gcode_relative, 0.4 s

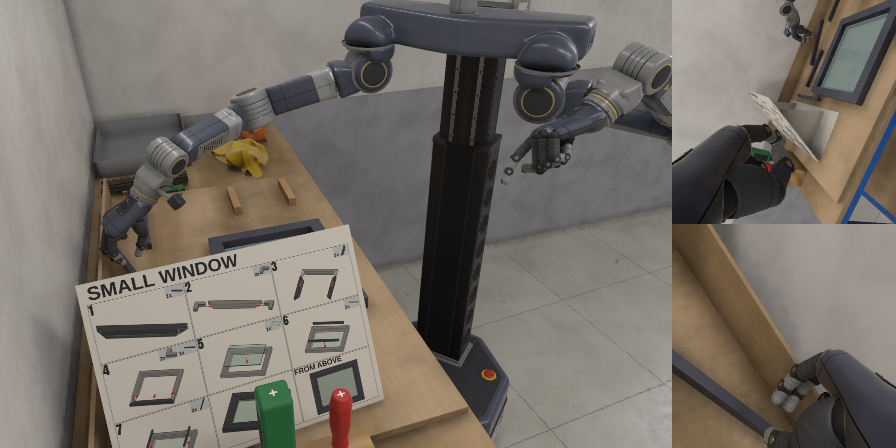R 673 -474 81, -6 -16 -98, 93 -36 0, 22, tips 15 28 125, 23 66 125, 6 66 125, -10 40 66, -22 39 59. L 400 302 331, 42 8 -90, -47 87 -14, 0, tips 33 -78 95, 29 -110 121, 6 -40 64, -10 -38 58, -22 -37 54. Base. Camera 1279 430 749, -73 -45 -51, -52 85 -1

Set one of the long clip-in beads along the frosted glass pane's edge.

T1 G91 G1 X-0.1 Y-0.4 Z-41.6 A0.0 B0.0 C0.0 S22.2
